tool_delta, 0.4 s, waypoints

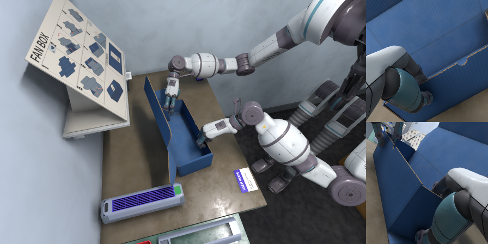R -81 795 709, -11 91 -41, -21 -42 -88, 51, tips 21 21 153, 30 93 155, 5 93 154. L 85 758 472, -25 97 2, 92 23 31, 0, tips 21 -55 151, 28 -72 154, 5 -71 154. Base. Camera 846, -2 79 61, 100 3 0

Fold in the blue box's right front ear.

R527532515500517467497t501502500m501501501 L498502510499500500500t504472486i501522491m501511495 B500500500
